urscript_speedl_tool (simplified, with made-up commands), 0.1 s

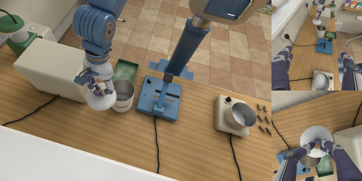R -84 455 230, -6 98 -19, -88 3 48, 5, tips 0 -13 144, 12 2 144, -12 15 146. L 412 263 159, -73 67 13, 15 -2 99, 126, tips 0 75 145, 12 -74 147, -12 -74 147. Camera 667, 8 88 46, 100 -9 0

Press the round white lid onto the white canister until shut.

right: speedl(in_tool([-0.005, -0.003, -0.002, 0.00, 0.00, 0.00]), a=5)
right: rq_move(255)
right: set_thumb([0.000, 0.000, 0.000])
right: set_index([0.000, 0.015, 0.016])
right: set_middle([0.000, 0.000, 0.000])
left: speedl(in_tool([0.000, 0.000, 0.000, 0.00, 0.00, 0.00]), a=5)
left: rq_move(0)
left: set_thumb([0.000, 0.000, 0.000])
left: set_index([0.000, 0.000, 0.000])
left: set_middle([0.000, 0.000, 0.000])
